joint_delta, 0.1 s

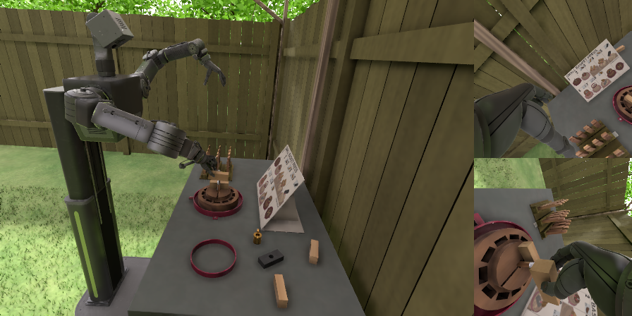R joints 80 21 -116 108 16 -38 28, 465 66 185, 57 -1 -82, 1 100 0, 24, tips 13 21 104, 20 57 105, 5 57 105, -8 35 47, -18 35 43. L joints 13 112 12 114 104 -71 29, 429 375 560, 0 0 -100, -100 0 0, 81, tips 13 10 103, 18 -89 104, 3 -90 105, -11 -90 102, -24 -88 86. Torso joints 853. Base. Camera 575 -981 715, 0 92 -39, 100 2 5

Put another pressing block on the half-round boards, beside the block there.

R423491505437431524503485t501511497i499495499m500494498r500500500l500500500 L501499499500500499499500 B500500500
